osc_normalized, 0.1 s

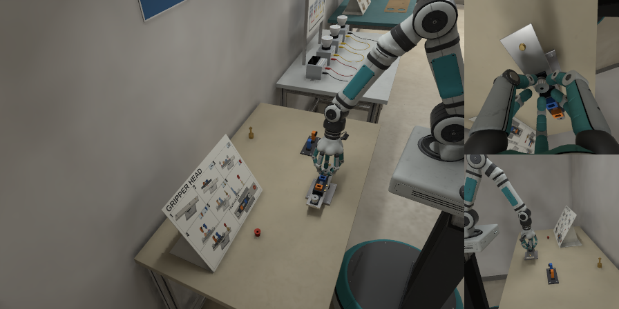R 407 121 100, -2 19 -98, -34 92 18, 35, tips 0 -25 146, 24 -8 146, 15 21 146, -15 21 146, -25 -8 147. Base. Camera 113 1067 1004, 49 -59 -64, -82 -57 -9

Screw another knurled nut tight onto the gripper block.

[0.002, 0.000, -0.006, 0.005, -0.053, 0.306, 0.56, 0.000, 0.000, 0.000, 0.000, 0.000, 0.000, 0.000, 0.000, 0.000, 0.000, 0.000, 0.000, 0.000, 0.000, 0.000, 0.000, 0.000, 0.000]
